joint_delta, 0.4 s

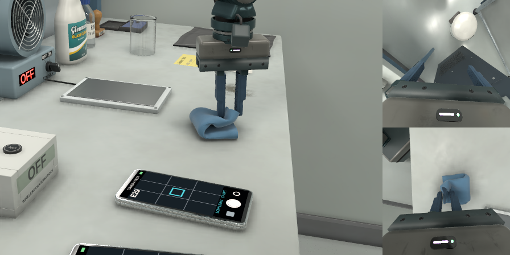R joints -34 71 89 74 -60 116, 298 -648 41, -6 3 -100, 88 -47 -7, 19. L joints 42 0 53 0 -96 0, 724 239 96, 0 0 -100, 0 100 0, 110. Torso joints 929. Camera 771 -126 314, -55 -73 -41, -81 58 7

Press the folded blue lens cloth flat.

R424586529569569532507 L500500499500501500500
